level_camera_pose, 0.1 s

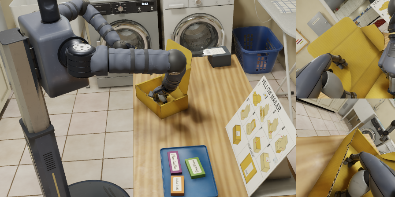R -2 1066 1568, 11 99 10, -53 -3 85, 73, tips 14 3 124, 24 91 126, 6 91 125, -10 40 66, -22 39 59. L -10 931 1698, 44 90 1, -90 44 -5, 72, tips 15 -3 124, 24 -91 126, 7 -90 125, -10 -40 66, -21 -39 60. Base. Camera 1084, -4 55 84, 100 7 0
R500766642511599510447497585073t500500500i500500500m500500500r500500500l500500500 L497733674544590501410544495072t500500500i500500500m500500500r500500500l500500500 B500500500

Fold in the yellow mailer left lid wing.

R499770642508599513446493584072t500501501 L500734675547588503412547492073m500498500r500500499l501500499
